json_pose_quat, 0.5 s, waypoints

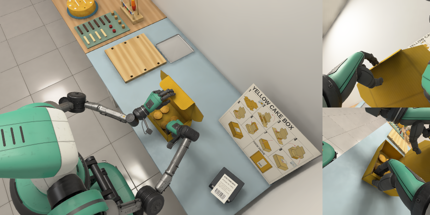R 566 -46 821, 1 0 -100, -6 100 0, 3, tips 14 37 124, 23 56 126, 4 56 125, -10 43 56, -22 41 51. L 636 77 969, 92 3 -39, -39 -2 -92, 46, tips 15 -18 125, 24 -79 125, 10 -80 124, -10 -40 66, -22 -39 60. Base. Camera 263 -405 1965, 27 40 -88, 83 -56 -1
{"right": {"position": [0.566, -0.046, 0.821], "rotation": [0.003, -0.028, 1.000, -0.002], "gripper": 0.003, "thumb": [0.014, 0.037, 0.124], "index": [0.023, 0.056, 0.126], "middle": [0.004, 0.056, 0.125], "ring": [-0.010, 0.043, 0.056], "little": [-0.022, 0.041, 0.051]}, "left": {"position": [0.636, 0.077, 0.969], "rotation": [0.395, -0.602, 0.579, -0.384], "gripper": 0.046, "thumb": [0.015, -0.018, 0.125], "index": [0.024, -0.079, 0.125], "middle": [0.010, -0.080, 0.124], "ring": [-0.010, -0.040, 0.066], "little": [-0.022, -0.039, 0.060]}, "base": [0.000, 0.000, 0.000]}

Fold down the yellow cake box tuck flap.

{"right": {"position": [0.566, -0.047, 0.820], "gripper": 0.000, "thumb": [0.018, 0.071, 0.107], "index": [0.019, 0.036, 0.116], "middle": [0.005, 0.040, 0.116], "ring": [-0.010, 0.042, 0.056], "little": [-0.021, 0.041, 0.051]}, "left": {"position": [0.639, 0.077, 0.994], "rotation": [0.394, -0.603, 0.579, -0.381], "gripper": 0.039, "index": [0.024, -0.071, 0.126], "middle": [0.006, -0.076, 0.125], "little": [-0.021, -0.039, 0.060]}}
